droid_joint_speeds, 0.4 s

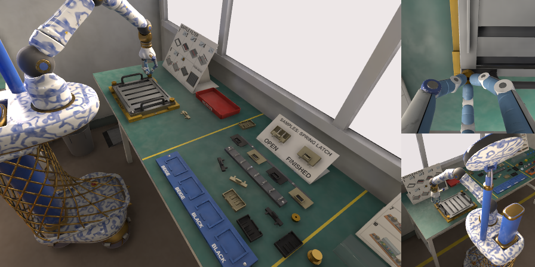R joints -22 49 6 81 -6 49 -122, 557 236 67, 1 0 -100, -88 48 -1, 7, tips 0 -11 147, 10 6 146, -10 6 147. Torso joints 592. Base. Camera 148 -963 677, 42 63 -66, 85 -52 6

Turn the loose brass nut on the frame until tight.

[-0.16, 0.03, -0.23, 0.00, 0.20, -0.05, 0.85, 0.95, 0.000, 0.000, 0.000, 0.000, 0.000, 0.000, 0.000, 0.000, 0.000, 0.000, 0.000, 0.000, 0.000]
